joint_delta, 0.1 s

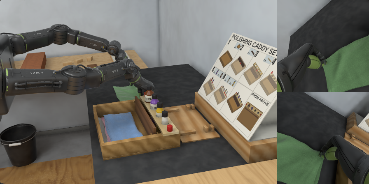R joints 77 -14 -80 28 57 -53 53, 653 126 16, -8 24 -97, 100 1 -8, 0, tips 14 38 126, 16 53 126, 7 44 74, -10 40 66, -22 39 60. L joints 93 44 -112 65 -92 43 -151, 642 332 25, -9 -6 -99, -100 -3 9, 0, tips 15 -39 125, 16 -53 126, 6 -45 63, -10 -43 56, -22 -42 51. Torso joints 370. Base. Camera 370 -1125 591, 19 90 -39, 97 -22 -5

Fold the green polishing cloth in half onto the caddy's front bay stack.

R499486504470505509483501t502514495i502487496m500500497r500500497l501500497 L499499501498502500498500t501485495i502514495m500500500r500500500l500500500 B500500500
